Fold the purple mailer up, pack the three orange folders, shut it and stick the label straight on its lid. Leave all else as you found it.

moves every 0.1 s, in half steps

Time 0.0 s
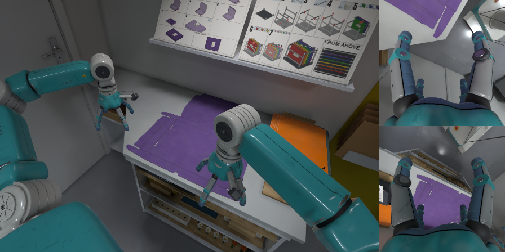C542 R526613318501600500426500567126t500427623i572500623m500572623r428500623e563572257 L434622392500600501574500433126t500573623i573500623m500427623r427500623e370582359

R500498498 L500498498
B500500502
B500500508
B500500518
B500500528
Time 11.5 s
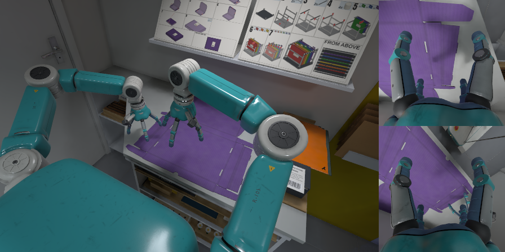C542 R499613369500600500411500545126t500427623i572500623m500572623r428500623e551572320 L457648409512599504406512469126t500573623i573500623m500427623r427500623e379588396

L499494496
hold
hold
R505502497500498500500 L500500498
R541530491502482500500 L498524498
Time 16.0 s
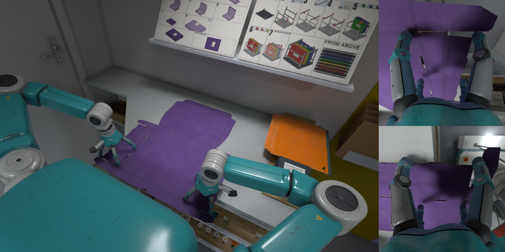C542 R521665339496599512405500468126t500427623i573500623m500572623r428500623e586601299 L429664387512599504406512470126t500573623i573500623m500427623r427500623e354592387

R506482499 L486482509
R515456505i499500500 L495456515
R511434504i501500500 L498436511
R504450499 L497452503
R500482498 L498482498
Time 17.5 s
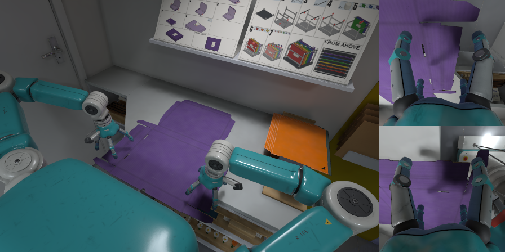C542 R523655341496599512405500469126t500427623i572500624m500572623r428500623e587596295 L428654390512599504407512466126t500573623i573500623m500427623r427500623e350589383

R404502548493500497500e428498612 L502458573485420489500t500488500i488500500m500512500r512500500e494490491
R386504560493500497500e407498619 L497452591483408487500t500489500i489500500m500511500r511500500e496488493
R390504557493500497500e400502604 L501452588482408485500t500491499i490500499m500510499r510500499e502494498
R389504555493500497500e393506593 L507456589479408486500t500493500i489500500m500511500r511500500e512498508
R387504555493500497500e390508577 L512466594472412484500i489500500m500511500r511500500e522502518
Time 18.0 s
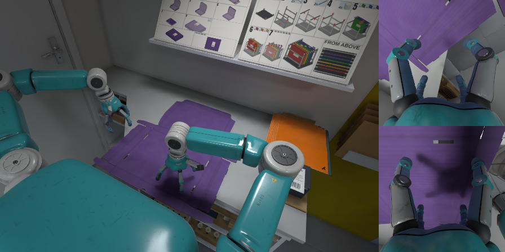C542 R492657356499600504405500469126t500427623i572500624m500572623r428500623e563596324 L429642415524597499469507405098t500556623i555500623m500445623r445500623e351587382

R388504557494500499500e385510566 L526480599465416479500t500495500i488500500m500512500r512500500e535510529
R399510551494500499500e390512551 L534494601458422474500t500494500i488500500m500512500r512500500e545522537
R437530530 L539502604453424471500t500492500i488500500m500512500r512500500e554530541
R477546509500500500500 L543506603450426470500t500492500i488500500m500512500r512500500e560536542
R500540498 L545510593447430471500t500491500i489500500m500511500r511500500
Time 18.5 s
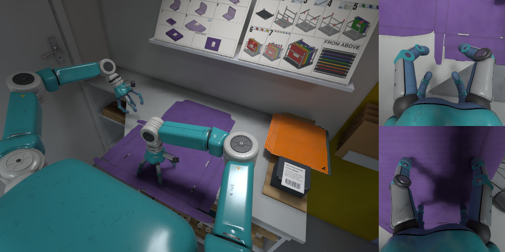C542 R475665365500600500405500469126t500427623i572500624m500572623r428500623e540601336 L441641442554583485535462414071t500547623i538500623m500462623r462500623e364593393

R502522498 L540514579441434472500t500492500i495500500m500505500r505500500
R500510498507500496500e502508500 L536518564435438473500t500489500i495500500m500505500r505500500e558580532
R499506496511500495500e496494501 L537520547431442476500t500494500i498500500m500502500r502500500e555598527
R499508496513500493500i499500500 L534528534425448477500t500491498i484500495m500516495r516500495e552600513
R499508494515500493500 L532528526425450475500t500497500i499500500m500501500r501500500e549594508
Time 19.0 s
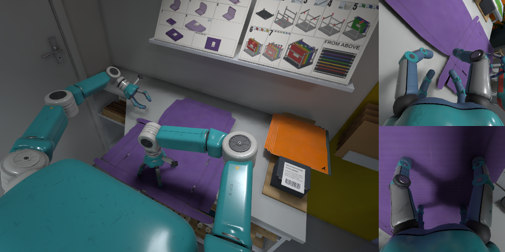C542 R475666365504600508405506469126t500427623i574500623m500573623r427500623e540601336 L451647456582553476550415484048t500534622i527500622m500473622r473500622e381615401

R499508494517500492500 L531530522423452476500t500492498i490500497m500510497r510500497e542586497
R499508496515500493500 L531528520421452476500t500498501i506500502m500494502r494500502e529578492
R499508496 L532528517421452476500e509576486
L530526516427456477500e496572482
Rt500502500 L519512510456472485500
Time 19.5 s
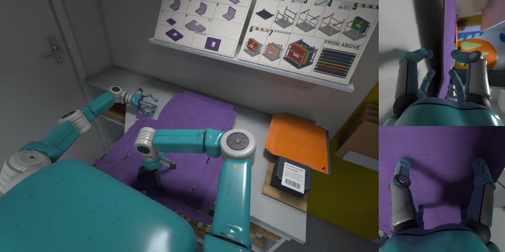C542 R475666365508598516405512470126t500426623i574500623m500573623r427500623e538598336 L460655461598519489521423561049t500531623i531500623m500469623r469500623e387637398

Rt500502501i498500501
hold
L500496500
hold
Ri497500501
